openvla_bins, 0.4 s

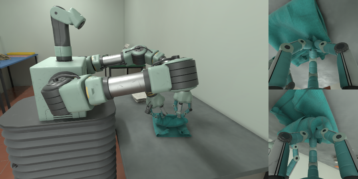R 143 139 845, 37 80 48, -50 -27 83, 3, tips 0 -11 143, 9 5 143, -8 4 143. L 245 139 852, -3 93 36, 100 2 3, 4, tips 0 11 144, 8 -5 142, -8 -5 143. Base. Camera 473, 2 -95 -32

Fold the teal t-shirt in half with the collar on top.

130 150 111 125 129 124 21 128 128 128 128 128 128 128 128 128 130 150 111 121 128 127 18 128 128 128 128 128 128 128 128 128 128 128 128
